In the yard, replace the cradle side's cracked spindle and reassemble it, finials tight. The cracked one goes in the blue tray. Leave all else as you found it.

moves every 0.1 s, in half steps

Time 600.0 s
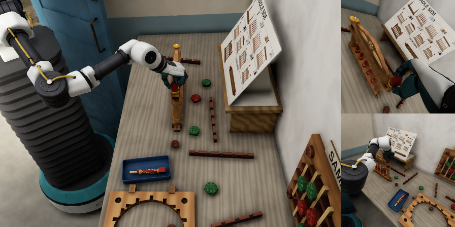C547 R493696472500600501590499544025t515527624i524567625m506567625r490541560l478541554e399653426

R497496502
hold
hold
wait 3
R497496502497502500500t501507499i499496499m500496499
R500496503497506500500t501511498i499494499m500495499r500501498l500500499
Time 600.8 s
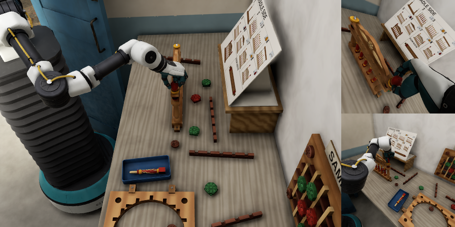C547 R493696472500600501590500544025t515527624i524567625m506567625r490541560l478541554e399653426

R500494503499518498500m500494499l500501498
R500494503500536500500t501512498r500501498
R498496501498566501500m500495498r500501498l500501498
R500496500500592500500
R500496500499606498500
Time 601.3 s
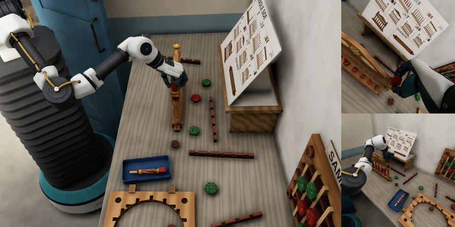C547 R493695472500600501600500501025t515527625i524566625m506567625r490543557l478542551e399667436

R500496500497610500500
R500496503498610501500
R498498501498610501500
R498498501498610501500
R497496502498602501500
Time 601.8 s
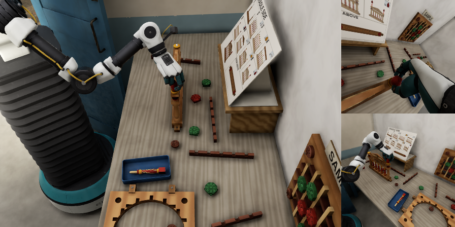C547 R493695472500600501557501418025t514526625i524566625m506566625r490543556l478542551e408681473

R497496502496566501500
Rt503512497
R496496501498504501500
hold
R497496500
